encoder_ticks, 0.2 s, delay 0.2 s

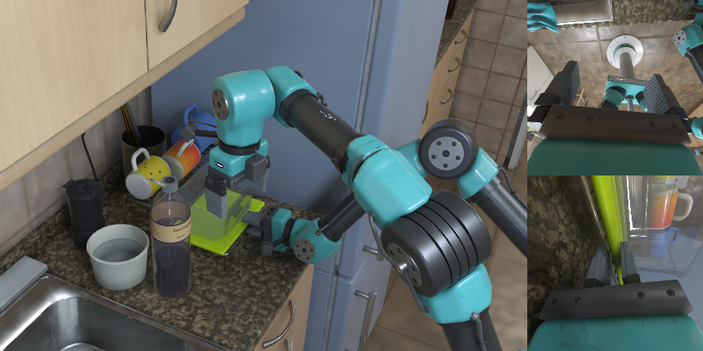R joints -18 55 99 8 -53 66, 793 -28 53, 96 24 -11, 10 3 99, 18. L joints -18 21 73 -19 92 18, 592 258 392, 0 0 -100, 0 -100 0, 94. Camera -30 987 1103, 50 -65 -57, -77 -64 5
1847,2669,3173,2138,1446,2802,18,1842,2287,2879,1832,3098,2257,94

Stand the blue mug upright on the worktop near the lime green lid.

1847,2668,3173,2137,1444,2805,0,1842,2286,2880,1832,3098,2257,94
